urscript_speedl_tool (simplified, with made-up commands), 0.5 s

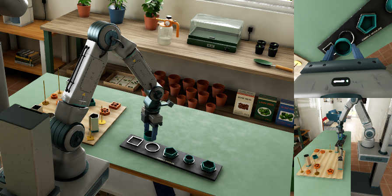R 73 963 1383, -1 100 0, 49 1 -87, 55. Base. Camera 1047, 3 49 87, 100 -6 0

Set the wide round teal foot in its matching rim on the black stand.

speedl(in_tool([0.013, 0.021, 0.055, 0.00, 0.00, 0.00]), a=5)
rq_move(150)
set_base([0.000, 0.000, 0.000])
